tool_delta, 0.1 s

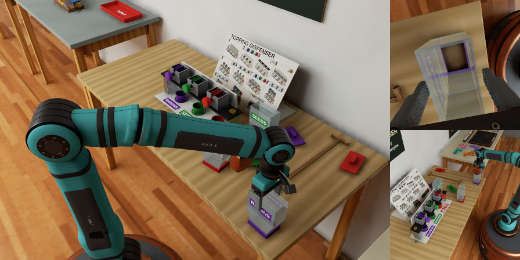R 194 865 695, 0 100 0, -78 0 -62, 74. Base. Camera 1000, -2 64 77, 100 4 0

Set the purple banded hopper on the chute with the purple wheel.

R500500503500500500500 B500500500
